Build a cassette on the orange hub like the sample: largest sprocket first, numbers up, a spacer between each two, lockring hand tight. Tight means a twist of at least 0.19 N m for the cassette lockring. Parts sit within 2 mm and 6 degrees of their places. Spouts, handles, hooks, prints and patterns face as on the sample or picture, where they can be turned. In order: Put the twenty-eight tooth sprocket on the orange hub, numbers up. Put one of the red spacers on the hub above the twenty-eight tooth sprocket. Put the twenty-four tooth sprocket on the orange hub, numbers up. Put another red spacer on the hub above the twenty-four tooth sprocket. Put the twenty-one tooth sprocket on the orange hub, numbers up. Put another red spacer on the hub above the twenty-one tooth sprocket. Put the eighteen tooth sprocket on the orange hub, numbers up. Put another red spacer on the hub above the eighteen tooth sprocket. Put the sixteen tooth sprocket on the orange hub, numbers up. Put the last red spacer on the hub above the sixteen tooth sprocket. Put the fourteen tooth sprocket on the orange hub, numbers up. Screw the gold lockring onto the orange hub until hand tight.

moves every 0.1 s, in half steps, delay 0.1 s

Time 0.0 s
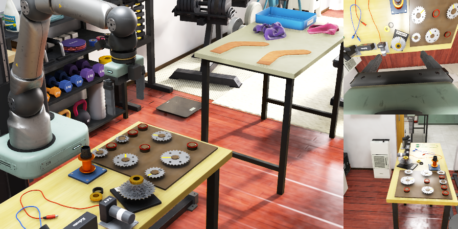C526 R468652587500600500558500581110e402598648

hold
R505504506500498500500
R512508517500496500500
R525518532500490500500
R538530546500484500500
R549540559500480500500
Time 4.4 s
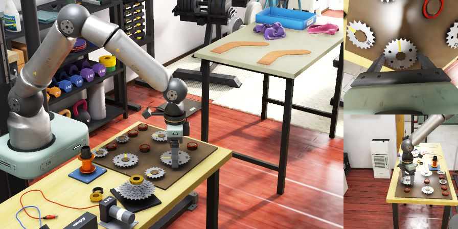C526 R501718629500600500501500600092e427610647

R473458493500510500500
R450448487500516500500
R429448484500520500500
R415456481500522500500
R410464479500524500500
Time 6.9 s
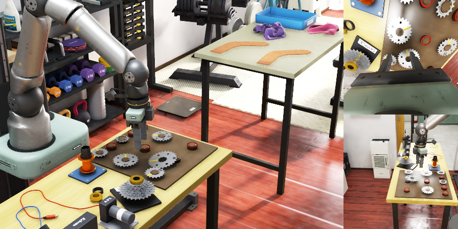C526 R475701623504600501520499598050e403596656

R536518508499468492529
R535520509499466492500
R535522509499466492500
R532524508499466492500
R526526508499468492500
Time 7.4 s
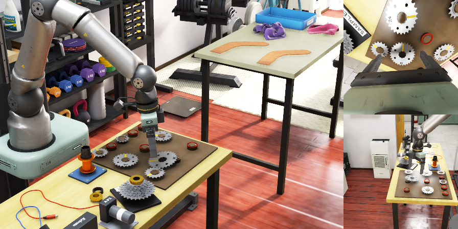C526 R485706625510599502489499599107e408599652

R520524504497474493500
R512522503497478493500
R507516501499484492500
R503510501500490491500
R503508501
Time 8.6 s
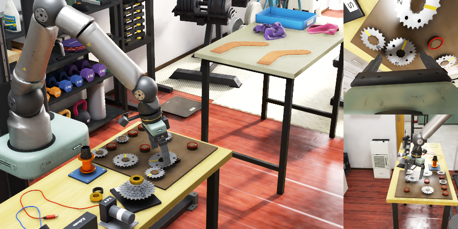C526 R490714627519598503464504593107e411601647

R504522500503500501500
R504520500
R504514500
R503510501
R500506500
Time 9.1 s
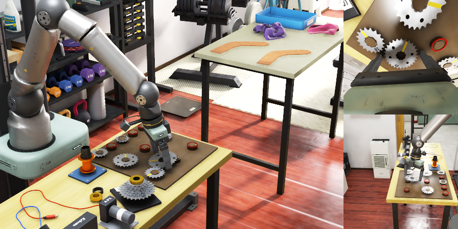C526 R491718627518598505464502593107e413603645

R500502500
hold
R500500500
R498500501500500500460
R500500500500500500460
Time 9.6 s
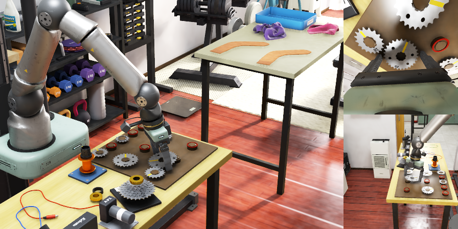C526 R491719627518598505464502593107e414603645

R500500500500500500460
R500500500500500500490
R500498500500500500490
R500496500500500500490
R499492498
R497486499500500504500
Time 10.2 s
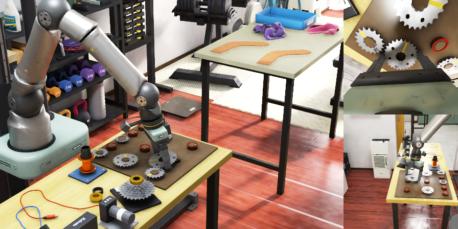C526 R491718627518598505464502593092e414603645

R495480498497500508500
R495480498496500511500
R496478500497500512500
R496476500497502512500
R490470498498504510500
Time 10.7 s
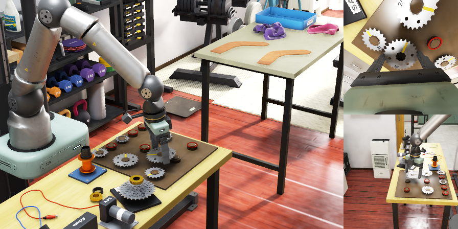C526 R490713626510600502464501593092e414602647

R468464492500512509500
R446456487500518509500
R426456483500520509500
R414462479499522507500
R408468480498524505500
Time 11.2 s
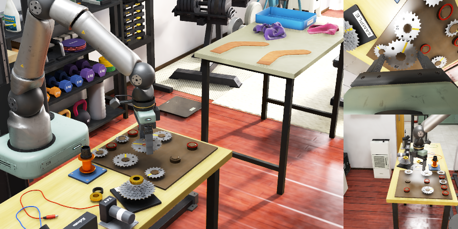C526 R476702623502600500478500598092e406598653

R407472478499524503500
R407478478501524502500
R407482478501524502500
R409486477500524500500
R411488478500522500500
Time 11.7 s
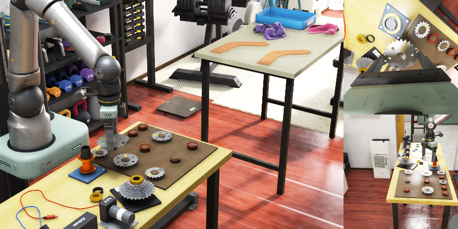C526 R451696617500600500501500600092e389592663

R425494483501518502500
R441500487501516502500
R460504489500512500500
R475506494500506500500
hold
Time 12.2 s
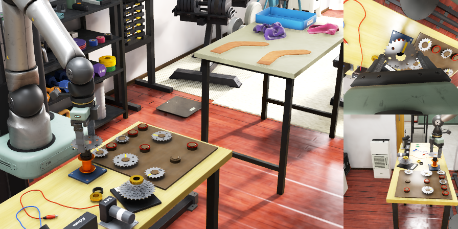C526 R434696613501600500516500599092e381590670

hold
R500500500498500501500
R500500500
hold
hold
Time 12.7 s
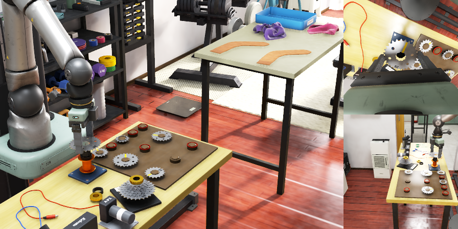C526 R433696613500600500516500599092e381590670

hold
R500502500
R500504500
R500508500
R500508500
R500508500
R500508500
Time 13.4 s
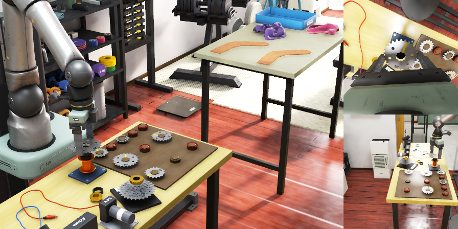C526 R433698613500600500516500599092e381590669

R500508500
R499506498
R499504498
R499506498
R500510500
R500500500
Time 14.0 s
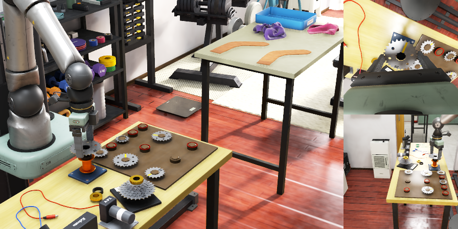C526 R433699613500600500516500599092e382590668

hold
hold
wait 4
R498500501
R499502503
R501506502
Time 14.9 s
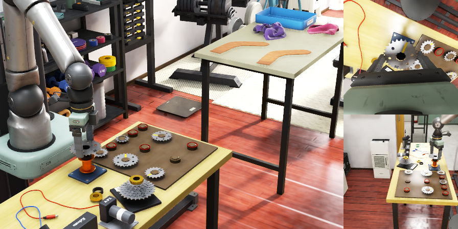C526 R433699613500600500516500599092e382590668

R500510500
R500510500
R500510500
R500510500
R500510500
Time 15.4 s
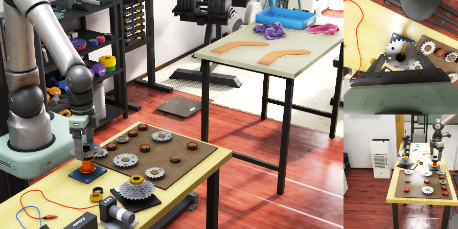C526 R433702613500600500516500599092e383591667

R500510500
R500510500
R500508500
R500508500
R500510500
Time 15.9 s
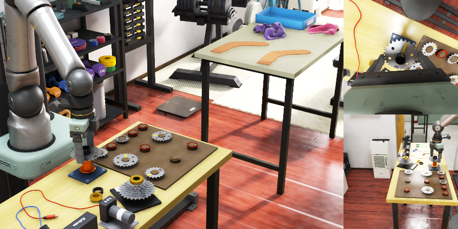C526 R433705613500600500516500599092e384591666

R500508500
R500500500
hold
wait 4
R500500500500500500510
R500500500500500500509
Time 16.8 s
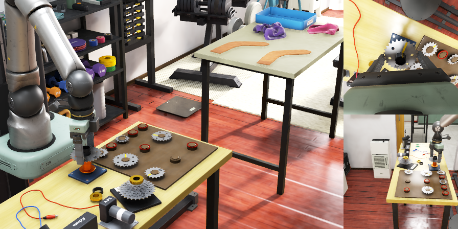C526 R433705613500600500516500599092e384591665

hold
R500488500
R500474500
R501460502500506500500
R502448505502514499460
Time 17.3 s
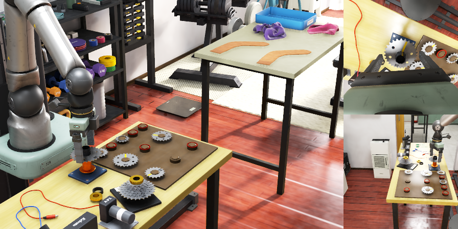C526 R433702613500600500516500599101e383591667

R509456520502522499460
R514474535500530500473
R517490543500534500500
R519502546500536500500
R520510546500536500500
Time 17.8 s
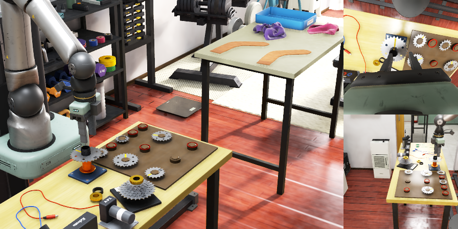C526 R436693620500600500538500592044e378590674

R519512546500536500500
R518514545500536500500
R517518543500534500500
R517522543502534499500
R517522543502536499500
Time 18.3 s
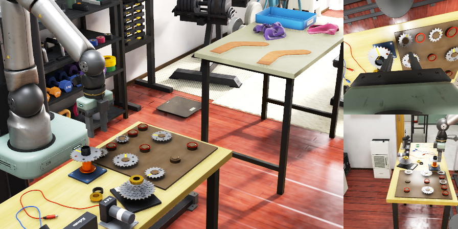C526 R441697632500600499567501574044e378590676

R518524540500536500500
R517526538500536500500
R515530537500534500500
R514534535500534500500
R514536531502536499500
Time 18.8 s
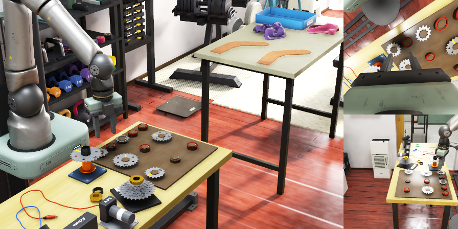C526 R446704643500600499588500548044e381590674

R512538527502534499500
R506536519500530500500
R504532509500524500500
R502528505500514500500
R501524502500506500500
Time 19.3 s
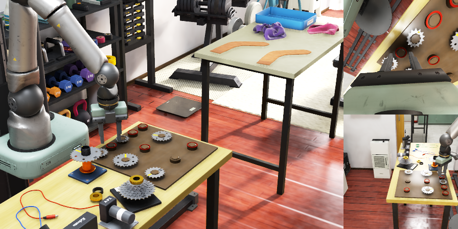C526 R448714649500600500598500520044e388591669

R500514500
hold
hold
hold
hold
R500500500500500500460
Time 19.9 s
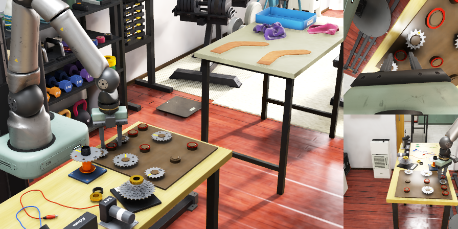C526 R448717650500600500598500517044e390591667

R500500500500500500460
R500500500500500500460
R500500500500500500490
R500496500500500500490
R499486498500496500490
R498472495500490500500
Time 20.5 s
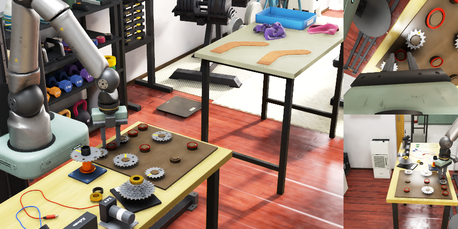C526 R448717650500600500598500517034e390591667

R493458484500480500500
R489450470500472500500
R483450457500468500500
R478454446500466500500
R476460441500466500500
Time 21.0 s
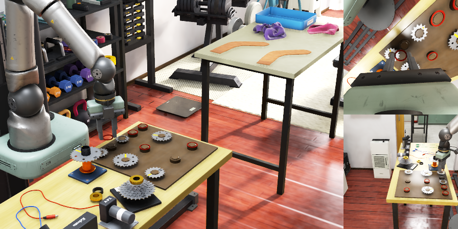C526 R446706644500600500593500537034e382590673

R477468438500466500500
R473474435500464500500
R472476433498464501500
R474482433498466501500
R477488438500468500500
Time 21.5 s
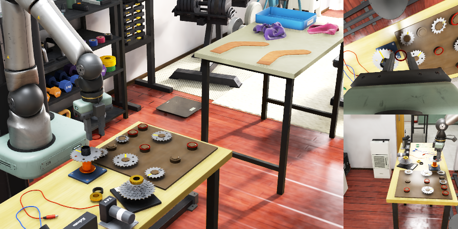C526 R439697626501600500576499565034e379590674

R479496448500474500500
R484502459498480501500
R490508474498486501500
R494508487500490500500
hold
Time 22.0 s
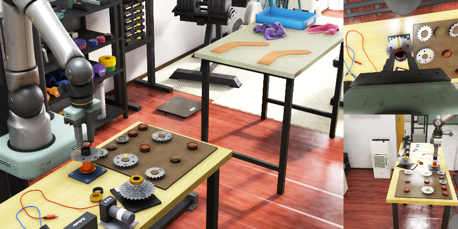C526 R434696613500600500559500581034e381590670

hold
hold
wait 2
R502502499
R502504499
R503506501
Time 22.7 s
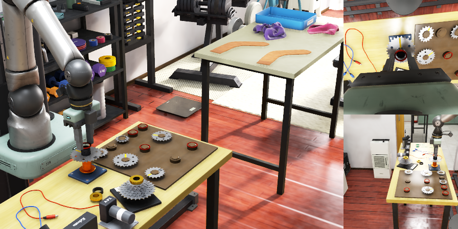C526 R434697613500600500557500582034e381590669

R501506502
R500506500
R500508500
R500510500
R500510500
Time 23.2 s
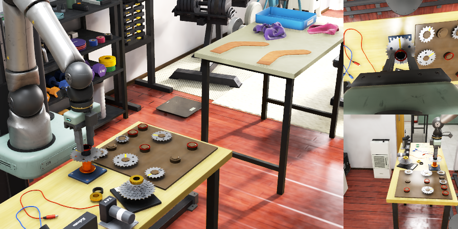C526 R434699613500600500557500582034e382590668

R502510499
R500510500
R500510500
R500510500
R500510500
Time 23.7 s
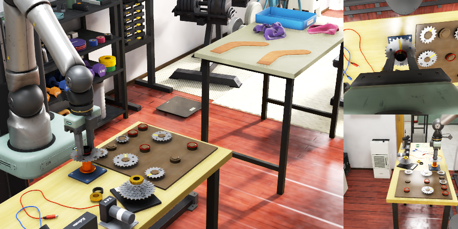C526 R434702613500600500557500582034e383591667

R500510500
R500510500
R502510499
R502508499
R500500500
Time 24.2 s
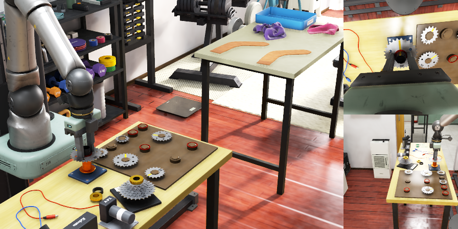C526 R434704613500600500557500582034e384591666

hold
hold
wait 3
R500500500500500500510
R500500500500500500509
hold
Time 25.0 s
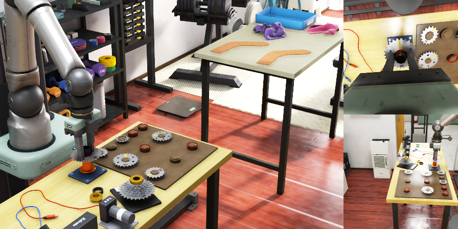C526 R434704613500600500557500582044e384591666

hold
R502496499500500500540
R500482500500500500540
R503466501500502500536
R506448504500510500500
R517444510500520500500
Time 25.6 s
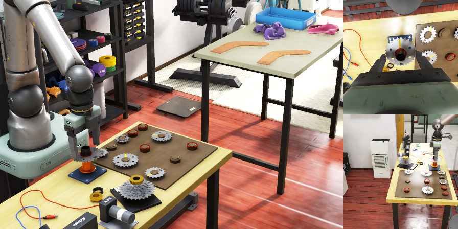C526 R434700613500600500558500582091e382591668

R539458518500528500500
R555482526501534502500
R561502528501536502500
R561516528500536500500
R560528526499538498500
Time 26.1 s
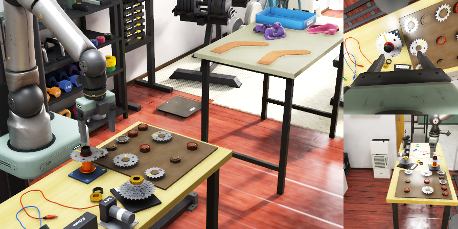C526 R445691618500600500578500563091e383591669

R553538526500538500500
R547548523500536500500
R539554518500536500500
R528558514499536498500
R522560510499534498500
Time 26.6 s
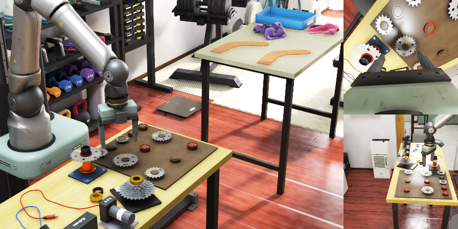C526 R459703625499600500595501532091e394593661

R511554506500530500500
R505546502500524500500
R503534501
R500524500500504500500
hold
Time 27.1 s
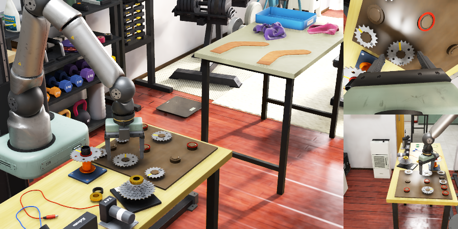C526 R462716626499600500600501509091e403596655

hold
hold
R500500500
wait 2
R500500500500500500460
R500500500502500499460
R500500500502500499460
hold
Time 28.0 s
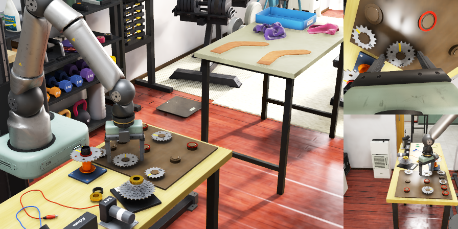C526 R462718626500600500600500508091e403596655

hold
hold
R500500500500500500460
R500500500500500500490
R500498500500500500490
R500488500500496500490
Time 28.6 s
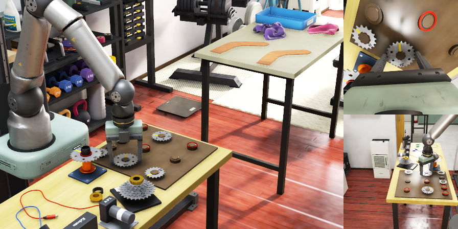C526 R462718626500600501600500508079e403596655

R500476500500492500500
R495462498500484500500
R491452495499474498500
R484446494500470500500
R477446488500468500500
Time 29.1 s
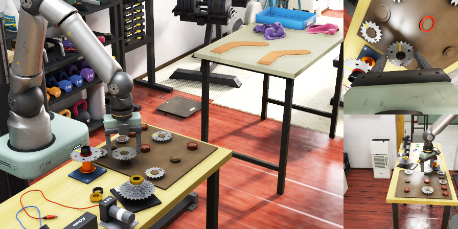C526 R461710626500600500598500521079e398594658

R469450485500466500500
R461454482500466500500
R456462480498466501500
R451468478499466503500
R447476475501466502500
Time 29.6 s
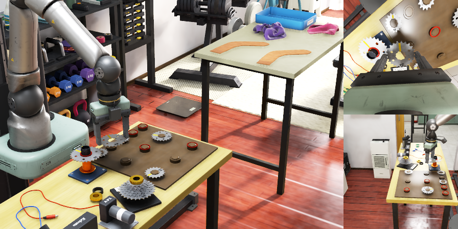C526 R452697621501600500586500550079e387591665

R447484474500468500500
R447492475500468500500
R451502478500470500500
R461512480500474500500
R472516486500480500500
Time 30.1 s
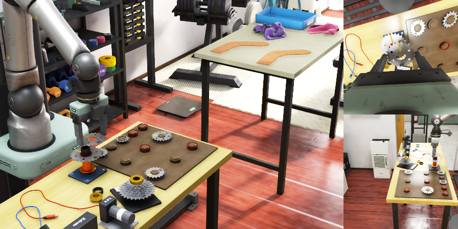C526 R438693615500600500567500574079e381590670

R486516493500486500500
R495514498499492503500
hold
R500502500500500500500
hold
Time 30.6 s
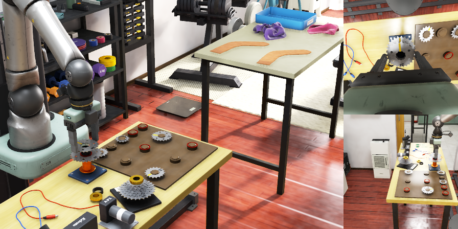C526 R434697613499600500558500582079e381590669

hold
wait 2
R500502500
R500504500500498500500
R500506500
R500506500
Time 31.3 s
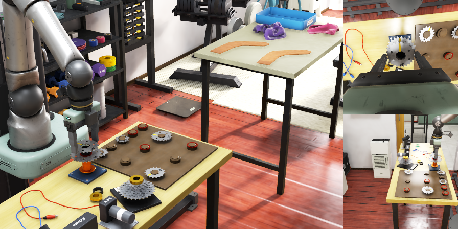C526 R433698613500600500557500582079e381590669

R501506502
R501506502
R500506500
R500508500
R500510500
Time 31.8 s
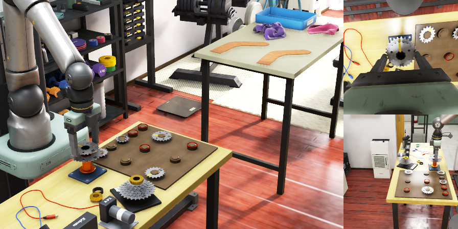C526 R434699613500600500557500582079e382590668

R500510500
R500510500
R500510500
R500510500
R500508500
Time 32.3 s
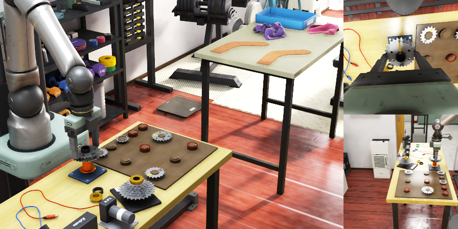C526 R434702613500600500557500582079e383591667

R500508500
R500508500
R500500500
hold
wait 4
R500500500500500500510
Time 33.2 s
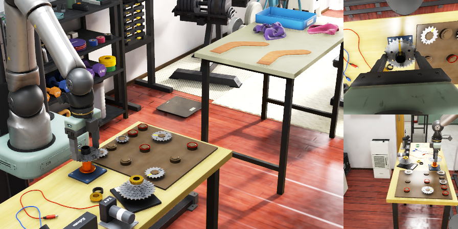C526 R434703613500600500557500582079e384591666

R500500500500500500509
hold
R500490500
R500478500
R504458505
